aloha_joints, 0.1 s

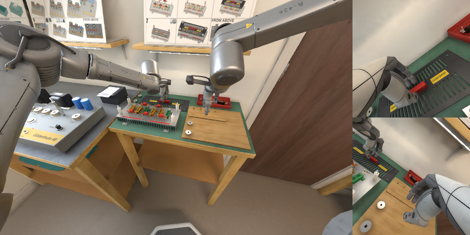R joints 132 64 -116 120 -96 66 -82, 534 -169 123, 0 0 -100, 95 -31 0, 32, tips 15 27 134, 26 75 135, 7 75 135, -11 44 71. L joints 107 37 -112 88 76 -38 69, 775 15 29, 0 0 -100, -95 32 0, 22, tips 15 -31 134, 25 -70 135, 7 -70 135, -11 -44 72. Torso joints 564. Base. Head -5 41. Camera 141 -8 421, 75 -6 -65, -8 -100 0
[1.871, 0.642, -1.949, 1.540, 1.321, -0.663, 1.205, 0.21, 0.015, -0.031, 0.134, 0.025, -0.070, 0.135, 0.007, -0.070, 0.135, -0.011, -0.044, 0.072, 2.302, 1.111, -2.032, 2.096, -1.678, 1.147, -1.429, 0.31, 0.015, 0.027, 0.134, 0.026, 0.075, 0.135, 0.007, 0.075, 0.135, -0.011, 0.044, 0.071, 0.564, 0.000, 0.000, 0.000, -0.082, 0.708]

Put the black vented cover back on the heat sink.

[1.863, 0.637, -1.962, 1.542, 1.297, -0.650, 1.229, 0.13, 0.016, -0.035, 0.134, 0.025, -0.065, 0.135, 0.007, -0.065, 0.135, -0.011, -0.044, 0.071, 2.302, 1.111, -2.032, 2.097, -1.679, 1.147, -1.428, 0.31, 0.014, 0.027, 0.134, 0.026, 0.075, 0.135, 0.007, 0.075, 0.135, -0.011, 0.044, 0.072, 0.564, 0.000, 0.000, 0.000, -0.082, 0.708]
